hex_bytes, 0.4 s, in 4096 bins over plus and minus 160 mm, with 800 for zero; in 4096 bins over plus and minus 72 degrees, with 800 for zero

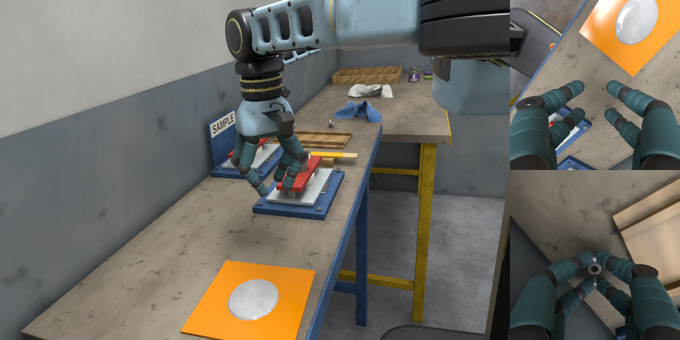R 11 359 1230, -3 100 4, 59 5 -81, 0, tips 19 -8 130, 19 6 131, -19 7 131, -19 -7 130. L 1 244 561, 1 100 0, -95 1 -32, 23, tips 19 20 131, 19 -20 131, -19 -20 131, -19 20 131. Base. Camera 378, -4 37 93, 100 10 0

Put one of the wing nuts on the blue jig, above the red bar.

8007F777D800800800FFF800800800800800800800800800800800800800800800800800800C9B800800800800800800800800800800800800800800800
